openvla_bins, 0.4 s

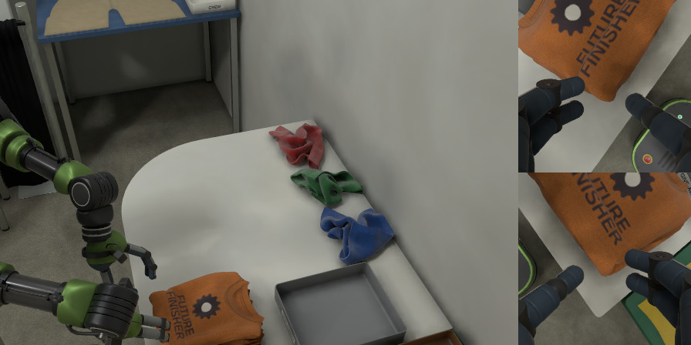R -220 328 1149, 40 40 83, 92 -14 -38, 35, tips 0 -27 146, 12 25 147, -12 26 146. L -263 241 1247, 54 68 49, -63 72 -30, 35, tips 0 27 145, 12 -25 146, -12 -25 146. Base. Camera 1152, 0 -76 -65

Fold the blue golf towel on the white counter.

128 128 127 128 128 128 71 128 128 128 128 128 128 128 128 128 128 127 127 128 128 128 70 128 128 128 128 128 128 128 128 128 128 128 128
